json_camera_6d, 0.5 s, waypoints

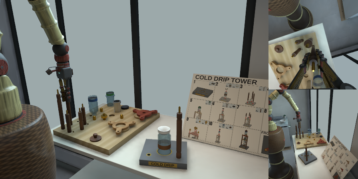R -377 49 1288, 4 95 30, -68 -19 71, 20. Base. Camera 1403, -4 -96 -29
{"arm": {"position": [-0.377, 0.049, 1.288], "rotation": [-0.733, 0.228, -0.641, -0.680, -0.193, 0.708], "gripper": 0.020}, "base": [0.000, 0.000, 0.000]}

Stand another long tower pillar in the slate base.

{"arm": {"position": [-0.361, -0.070, 1.241], "rotation": [-0.732, 0.227, -0.642, -0.680, -0.188, 0.709], "gripper": 0.010}, "base": [0.000, 0.000, 0.000]}
